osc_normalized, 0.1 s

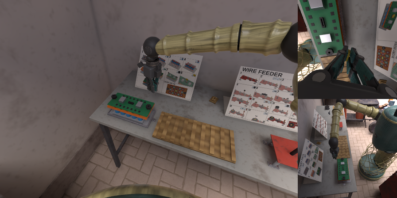R 730 128 181, 1 -1 -100, 83 -56 1, 8. Base. Camera 131 18 667, 71 15 -68, 21 -98 0

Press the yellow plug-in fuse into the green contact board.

[-0.063, 0.150, -0.013, -0.009, -0.001, 0.133, 1.00, 0.000, 0.000, 0.000]
